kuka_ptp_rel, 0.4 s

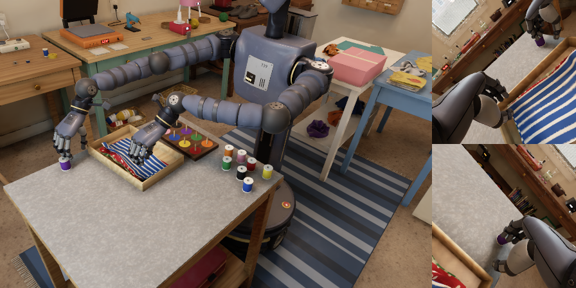R joints 81 17 -73 23 84 -51 -18, 796 -244 833, 3 0 -100, 95 32 3, 46, tips 15 16 124, 21 78 125, 4 74 123, -13 78 122, -28 81 109. L joints 86 12 -92 78 45 -66 70, 665 -35 863, 15 -2 -99, -98 12 -15, 23, tips 15 -28 124, 21 -66 125, 4 -66 125, -13 -66 121, -27 -68 109. Torso joints 573. Base. Camera 1101 669 1525, -61 -53 -59, -69 72 7

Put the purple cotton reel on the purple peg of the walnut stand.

R: PTP_REL {A1 0.27, A2 -0.36, A3 0.18, A4 -0.79, A5 0.11, A6 -0.20, A7 -0.48}
R: GRIP(50.3)
R: SET_middle({middle_x 0.0, middle_y 5.3, middle_z 3.3})
R: SET_ring({ring_x 0.0, ring_y 1.6, ring_z -0.4})
L: PTP_REL {A1 0.00, A2 -0.06, A3 0.01, A4 -0.14, A5 0.06, A6 0.04, A7 -0.08}
L: GRIP(23.0)
